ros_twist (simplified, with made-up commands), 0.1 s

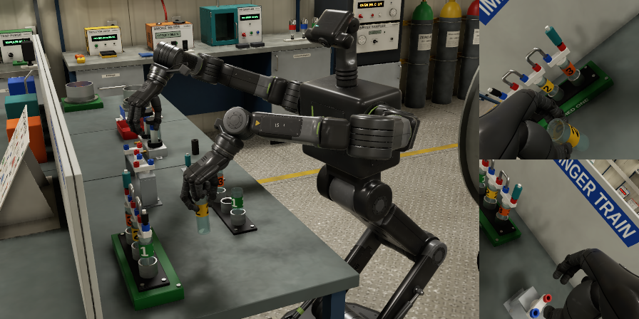R 572 -235 240, 0 0 -100, 98 20 0, 42, tips 15 19 125, 24 75 125, 6 75 125, -10 41 66, -21 39 60. L 585 113 138, 1 0 -100, -98 17 -1, 24, tips 14 -25 124, 25 -64 126, 6 -63 125, -10 -40 61, -21 -39 55. Base. Camera 1111 1178 706, -48 -80 -36, -85 52 -3

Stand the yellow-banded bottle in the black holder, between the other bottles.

right_twist: {linear: {x: 0.032, y: -0.058, z: -0.199}, angular: {x: 0.00, y: 0.02, z: 0.74}}
right_gripper: {position: 0.042}
right_thumb: {thumb_x: 0.000, thumb_y: 0.000, thumb_z: 0.000}
right_index: {index_x: 0.000, index_y: 0.000, index_z: 0.000}
right_middle: {middle_x: 0.000, middle_y: 0.000, middle_z: 0.000}
right_ring: {ring_x: 0.000, ring_y: 0.000, ring_z: 0.000}
right_little: {little_x: 0.000, little_y: 0.000, little_z: 0.000}
left_twist: {linear: {x: -0.142, y: -0.192, z: 0.015}, angular: {x: 0.00, y: 0.00, z: 0.00}}
left_gripper: {position: 0.009}
left_thumb: {thumb_x: 0.000, thumb_y: 0.000, thumb_z: 0.000}
left_index: {index_x: 0.000, index_y: 0.000, index_z: 0.000}
left_middle: {middle_x: 0.000, middle_y: 0.000, middle_z: 0.000}
left_ring: {ring_x: 0.001, ring_y: -0.004, ring_z: -0.012}
left_little: {little_x: -0.001, little_y: -0.005, little_z: -0.010}
cmd_vel: {linear: {x: 0.000, y: 0.000}, angular: {z: 0.00}}
